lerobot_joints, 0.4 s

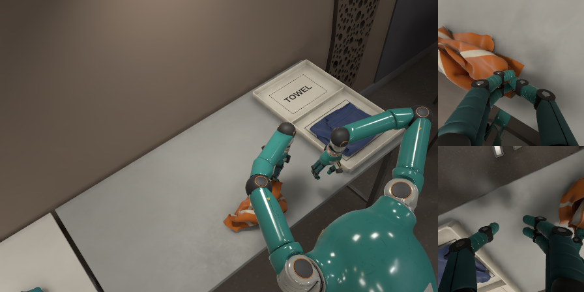R joints 113 89 -77 135 99 -76 -1, 399 -206 906, 10 10 -99, 28 95 13, 40, tips 0 -29 146, 12 28 147, -12 28 147. L joints 124 15 -84 54 -81 105 -5, 518 -46 879, -11 32 -94, 33 -88 -34, 0, tips 0 5 145, 12 -2 147, -12 -1 146. Torso joints 385. Base. Camera -257 657 2367, 55 -32 -77, -57 -82 -7
{"right_j1.pos": 113.0, "right_j2.pos": 89.1, "right_j3.pos": -76.8, "right_j4.pos": 134.9, "right_j5.pos": 98.9, "right_j6.pos": -76.1, "right_j7.pos": -1.4, "right_grip.pos": 31, "right_thumb_x.pos": 0.0, "right_thumb_y.pos": -29.0, "right_thumb_z.pos": 145.8, "right_index_x.pos": 11.5, "right_index_y.pos": 27.6, "right_index_z.pos": 146.8, "right_middle_x.pos": -11.5, "right_middle_y.pos": 27.7, "right_middle_z.pos": 147.1, "left_j1.pos": 124.0, "left_j2.pos": 14.5, "left_j3.pos": -84.3, "left_j4.pos": 54.0, "left_j5.pos": -81.1, "left_j6.pos": 105.0, "left_j7.pos": -4.7, "left_grip.pos": 0, "left_thumb_x.pos": 0.0, "left_thumb_y.pos": 4.6, "left_thumb_z.pos": 144.7, "left_index_x.pos": 11.5, "left_index_y.pos": -1.8, "left_index_z.pos": 147.1, "left_middle_x.pos": -11.5, "left_middle_y.pos": -1.5, "left_middle_z.pos": 146.4, "t1.pos": 385.2, "forward.pos": 0.0, "left.pos": 0.0, "turn_left.pos": 0.0}

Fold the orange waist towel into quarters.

{"right_j1.pos": 113.0, "right_j2.pos": 89.0, "right_j3.pos": -76.8, "right_j4.pos": 134.9, "right_j5.pos": 98.9, "right_j6.pos": -76.1, "right_j7.pos": -1.3, "right_grip.pos": 31, "right_thumb_x.pos": 0.0, "right_thumb_y.pos": -29.1, "right_thumb_z.pos": 145.7, "right_index_x.pos": 11.5, "right_index_y.pos": 27.7, "right_index_z.pos": 146.8, "right_middle_x.pos": -11.5, "right_middle_y.pos": 27.8, "right_middle_z.pos": 147.0, "left_j1.pos": 129.0, "left_j2.pos": 23.7, "left_j3.pos": -84.0, "left_j4.pos": 64.6, "left_j5.pos": -74.6, "left_j6.pos": 102.3, "left_j7.pos": 0.8, "left_grip.pos": 0, "left_thumb_x.pos": 0.0, "left_thumb_y.pos": -20.9, "left_thumb_z.pos": 128.2, "left_index_x.pos": 11.5, "left_index_y.pos": 21.4, "left_index_z.pos": 133.8, "left_middle_x.pos": -11.5, "left_middle_y.pos": 19.7, "left_middle_z.pos": 133.6, "t1.pos": 385.4, "forward.pos": 0.0, "left.pos": -0.1, "turn_left.pos": 0.0}
